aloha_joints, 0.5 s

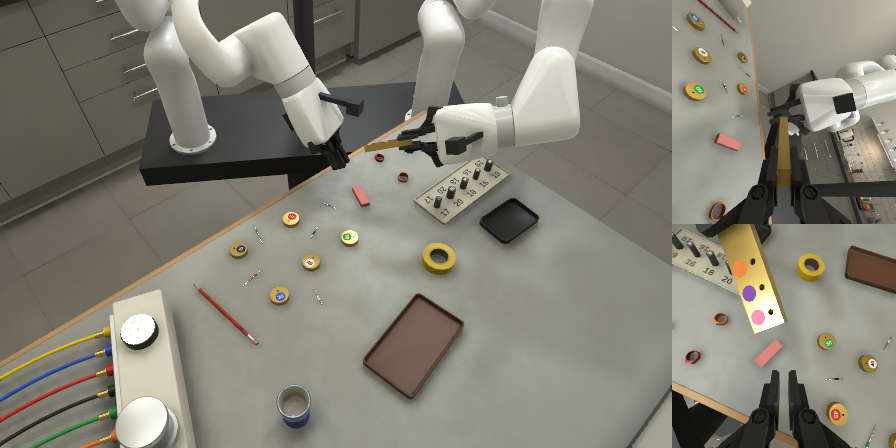R joints 83 -14 -41 144 -21 13 0, 414 23 115, 38 42 -82, 84 -52 12, 9. L joints 93 -34 -91 127 40 72 -55, 447 163 169, -23 -93 -30, -51 -14 85, 11. Camera 1107 -63 757, -63 8 -77, 12 99 0
[1.622, -0.585, -1.589, 2.222, 0.703, 1.257, -0.967, 0.12, 1.456, -0.244, -0.712, 2.508, -0.372, 0.231, -0.004, 0.10]

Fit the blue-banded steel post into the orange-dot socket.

[1.574, -0.707, -1.505, 2.264, 0.595, 1.143, -1.406, 0.00, 2.247, -0.208, -1.562, 2.603, 0.045, -0.137, -0.361, 0.11]
